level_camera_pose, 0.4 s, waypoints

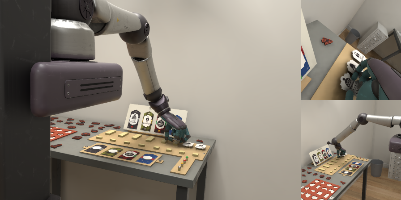R 129 343 1116, 0 100 0, 93 0 -36, 13, tips 17 27 105, 18 66 106, 6 44 64, -10 42 57, -22 42 52. Base. Camera 348, 1 15 99, 100 -6 0
R532586529500600500593500464013t500500500i500500500m500500500r500500500l500500500 B500500500

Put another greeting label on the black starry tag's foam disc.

R532584529500600500593500464012t501500501i500499501m500499505r500499505l501498503
